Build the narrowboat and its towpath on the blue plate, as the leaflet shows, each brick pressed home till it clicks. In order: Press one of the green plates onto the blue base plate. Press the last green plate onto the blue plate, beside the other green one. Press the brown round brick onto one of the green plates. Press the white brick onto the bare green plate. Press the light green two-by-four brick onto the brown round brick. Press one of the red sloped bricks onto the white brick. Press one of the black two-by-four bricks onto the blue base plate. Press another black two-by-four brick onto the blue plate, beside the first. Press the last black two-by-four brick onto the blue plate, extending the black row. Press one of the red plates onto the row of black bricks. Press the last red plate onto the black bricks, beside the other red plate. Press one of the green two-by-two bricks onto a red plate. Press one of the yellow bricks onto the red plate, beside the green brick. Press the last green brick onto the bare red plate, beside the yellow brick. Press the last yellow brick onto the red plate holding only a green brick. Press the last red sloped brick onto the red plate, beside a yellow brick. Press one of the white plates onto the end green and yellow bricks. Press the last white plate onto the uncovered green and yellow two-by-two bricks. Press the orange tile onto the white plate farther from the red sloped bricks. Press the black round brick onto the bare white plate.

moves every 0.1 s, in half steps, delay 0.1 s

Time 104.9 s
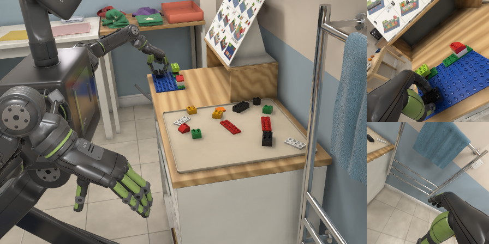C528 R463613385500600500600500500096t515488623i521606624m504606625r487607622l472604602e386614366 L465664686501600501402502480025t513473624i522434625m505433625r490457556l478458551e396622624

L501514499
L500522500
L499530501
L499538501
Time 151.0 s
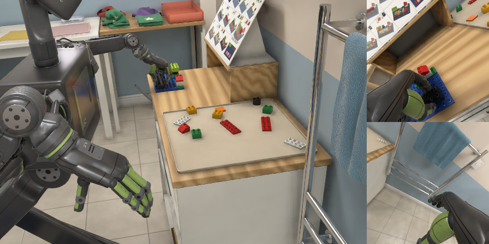C528 R463613385500600500600500500096t515488623i521606624m504606625r487607622l472604602e386614366 L470665655503600500401503486025t515473624i523433625m506433624r490457555l478459551e378615619

L500500500
Lt504467487i499516495m499514495
Lt501488497i500505499m500505499
L500498500t500501500i500499500m500499500
L500496500t500503500i499497500m500497500
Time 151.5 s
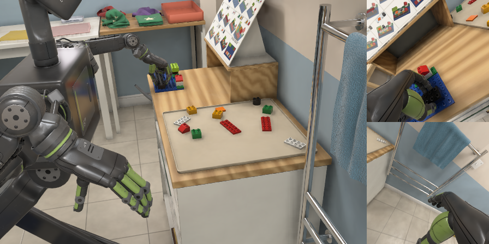C528 R463613385500600500600500500096t515488623i521606624m504606625r487607622l472604602e386614366 L469665655503600500401503486027t515474625i523432625m506432624r490457555l478459551e378615619

L501494499t500504500i499495500m500495500
L504482499t500511499i500489500m500488500r500502504l500500503
L504470499t500509500i501493500m500492501r500501503l500501503
L501456499t500505500m500497501r500502506l501502506
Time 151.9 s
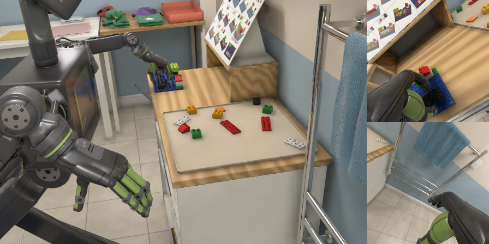C528 R463613385500600500600500500096t515488623i521606624m504606625r487607622l472604602e386614366 L469663655503600500401503486044t515483624i523424625m506423624r490458558l478459552e378615619

L501446499t501500500r500501504l500501504
L501448499t500499500l500500503
L504458499t500499500r500500502l500500502
L503476500r500500502
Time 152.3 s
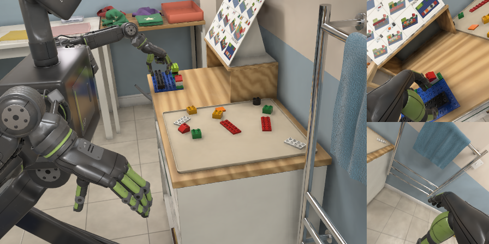C528 R463613385500600500600500500096t515488623i521606624m504606625r487607622l472604602e386614366 L469652655503600500401503486047t515485624i524423625m506423625r490459562l478460557e378613619

Lr500500502
L501498499r500500502l501500501
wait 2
Lt500503500i499496501m500505498
Lt500511501i497487502m499520487
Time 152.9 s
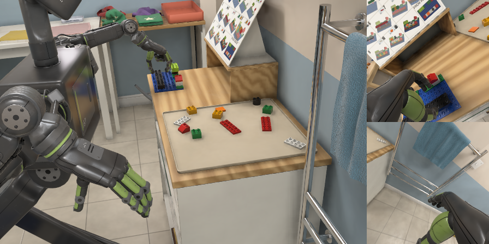C528 R463613385500600500600500500096t515488623i521606624m504606625r487607622l472604602e386614366 L469650655503600500401503486047t515484624i524422625m506423625r490459565l479460559e378612620

Lt500521500i495480500m499528472
Lt500523498i494479497m500526459r500501501
Lt500517498i494486497m501512466
Li497493498m501504484
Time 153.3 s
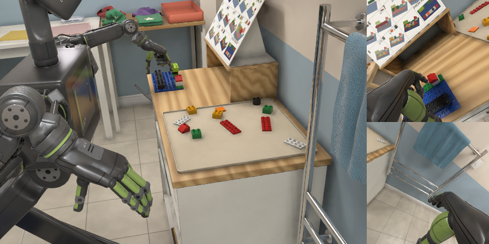C528 R463613385500600500600500500096t515488623i521606624m504606625r487607622l472604602e386614366 L469651655503600500401503486065t515507624i517399625m505455587r490460566l479460559e378612620

Lm501501494
Lm500500496
hold
hold
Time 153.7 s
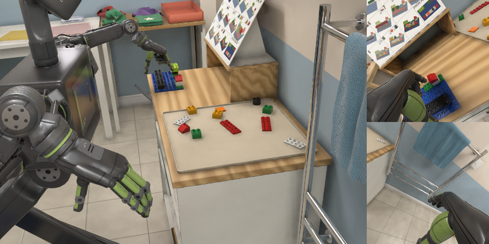C528 R463613385500600500600500500096t515488623i521606624m504606625r487607622l472604602e386614366 L469651655503600500401503486070t515513623i515398625m506456575r490460566l479460559e378612619

L503476497t500487502i499507501
L508454490t500483500i499512500e506498503
L526450463t500485497i500509500e511494506
L544460436499498501500t500489491i500504497e515494508
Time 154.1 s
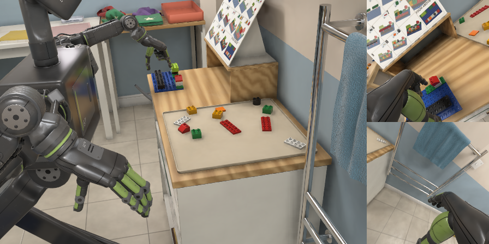C528 R463613385500600500600500500096t515488623i521606624m504606625r487607622l472604602e386614366 L470645654503600500401503486050t515498624i515409627m506456574r490460566l479460559e379612620

L554478416499496501500t501488484i500508487
L558492409499494501500t501489486i501511482
L558498409499494501500t500496492i501509485
L558498409497494500500t499498499i500500501
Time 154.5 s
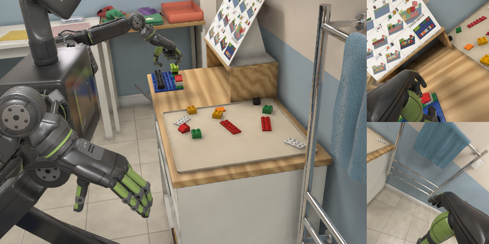C528 R463613385500600500600500500096t515488623i521606624m504606625r487607622l472604602e386614366 L481641636502600500402502483030t516483608i516422611m506456574r490460566l479460559e383609622

L558500409497494500500t501489497i501508499m500500498r500499498l500500499e549494518
L558500409497494500500t500496499i500503498m500501500r500500499l500501500
L558498409497494500500t501491497i502511493m500500498r500500498l500500499
L558498409499494501500t500505501i500497499m500500501r500500501l500500501
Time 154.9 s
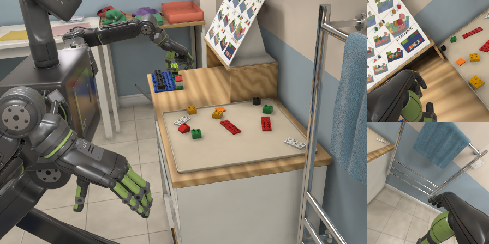C528 R463613385500600500600500500096t515488623i521606624m504606625r487607622l472604602e387615366 L494641616502600498402502478020t516477606i516427608m506457573r490460565l479461559e393607626

L558500409499492501500
L558500409497492500500
L558500409497492500500
L558500409497492500500
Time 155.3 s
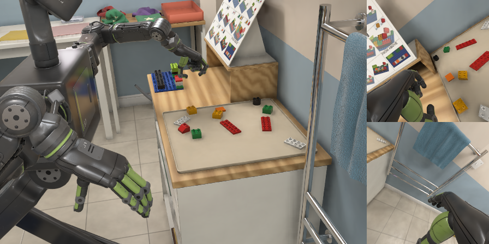C528 R463613385500600500600500500096t515488623i521606624m504606625r487607622l472604602e387615366 L506641597502600496404501473026t516481607i516425608m506456574r490460566l479461560e412604629

L558500409497492500500e607482484
L559500411497492500500e610480476
L559500411499492499500e611482467
L557502411500494500500e605488461
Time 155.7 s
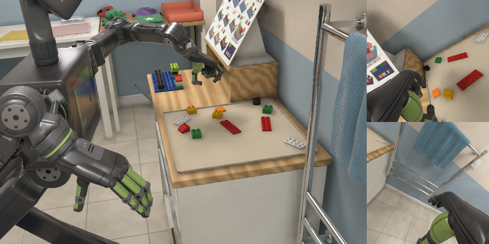C528 R463613384500600500600500500096t515488623i521606624m504606625r487607622l472604602e386614366 L518641577503600494406501467026t516482607i516424608m506456574r490460566l479461560e435600626

L557504411499494501500e603490453
L555512415497494500500e596492442
Re504502499 L549538426499494499500
L537564442499496499500
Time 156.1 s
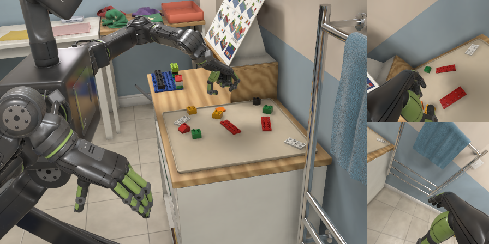C528 R463613384499600500600501500096t515488623i521606624m504606625r487607622l472604602e386614366 L530643558502600493407500463026t516482607i516424608m506456574r490460566l479461560e457598616

L520582466499496499500
L506594489499496499500
L500576500
L500550503
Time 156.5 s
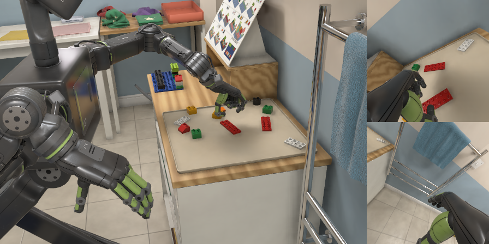C528 R464613384499600500600501500096t515488623i521606624m504606625r487607622l472604602e386614366 L534661552503600493408500460026t516482607i516424608m506456574r490460566l479461560e466603609

L499526501
hold
hold
hold
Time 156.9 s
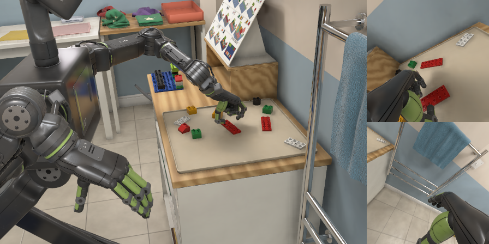C528 R463613384500600500600500500096t515488623i521606624m504606625r487607622l472604602e386614366 L534666552503600492408500460026t516482607i516424608m506456574r490460566l479461560e467607609

hold
hold
L500498503
L498498504
hold
L500500503
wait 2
L499518499
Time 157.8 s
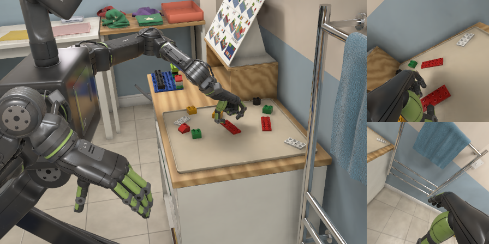C528 R463613384500600500600500500096t515488623i521606624m504606625r487607622l472604602e386614366 L534666552504600492408500460026t516482607i516424608m506456574r490460566l479461560e466606609

L499534496
L500532497
L500520500
L500510500
